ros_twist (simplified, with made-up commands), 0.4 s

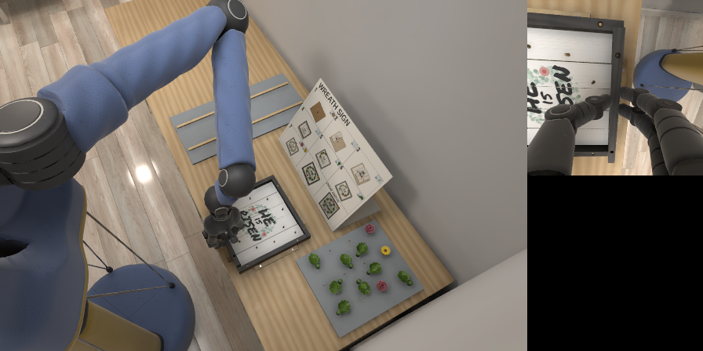R 95 -514 55, -2 5 -100, -37 93 5, 7, tips 0 -16 175, 15 14 178, -15 14 178. Base. Camera -342 -615 1187, 50 -3 -87, -9 -100 -2

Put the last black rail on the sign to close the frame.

twist: {linear: {x: 0.000, y: 0.000, z: -0.004}, angular: {x: 0.00, y: 0.00, z: 0.00}}
gripper: {position: 0.000}
thumb: {thumb_x: 0.000, thumb_y: -0.003, thumb_z: 0.002}
index: {index_x: 0.000, index_y: -0.002, index_z: 0.000}
middle: {middle_x: 0.000, middle_y: 0.000, middle_z: 0.000}
cmd_vel: {linear: {x: 0.000, y: 0.000}, angular: {z: 0.000}}
